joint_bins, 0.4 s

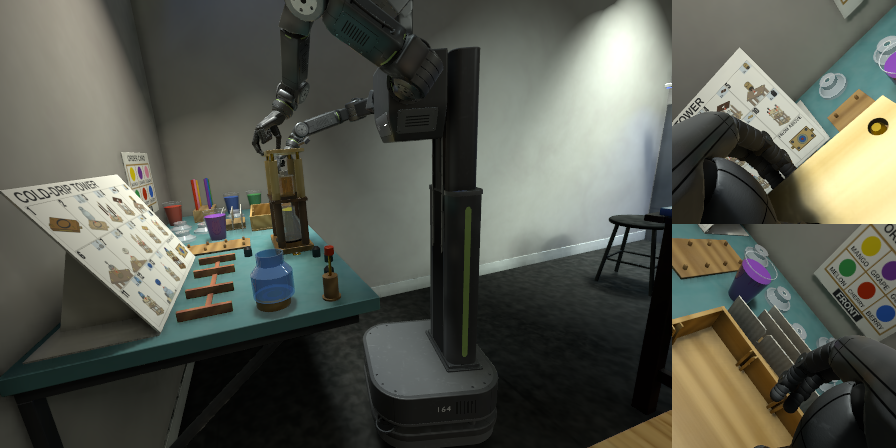R joints 107 79 -123 102 98 -37 -13, 504 -375 953, 0 0 -100, 87 49 0, 33, tips 13 17 104, 20 62 105, 6 62 105, -8 34 55, -18 33 50. L joints 127 19 -126 118 75 -69 113, 488 64 1043, -1 3 -100, -96 -26 0, 31, tips 14 -16 104, 19 -60 105, 6 -60 105, -8 -36 47, -18 -35 42. Torso joints 743. Base. Camera 315 1023 1032, -1 -97 -24, -100 3 -7

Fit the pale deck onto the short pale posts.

128 128 128 128 128 128 128 104 128 128 128 128 128 128 128 128 128 128 128 128 128 128 128 126 132 127 131 121 132 132 53 127 128 128 128 128 128 128 128 129 128 128 128 128 128 128 128 128 128 128
